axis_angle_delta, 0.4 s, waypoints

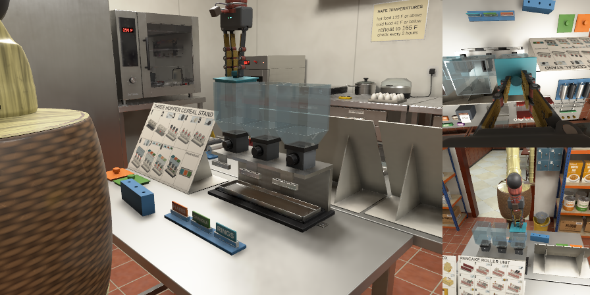R 735 -46 406, 4 4 -100, 25 97 5, 26. Base. Camera -208 -598 435, 81 53 -24, 54 -84 -2

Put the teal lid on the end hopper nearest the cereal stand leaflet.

position: 0.2 0.1 -0.7; rotation: -0.54 0.84 -0.01 3.3; gripper: 1.7
base: 0.0 0.0 0.0
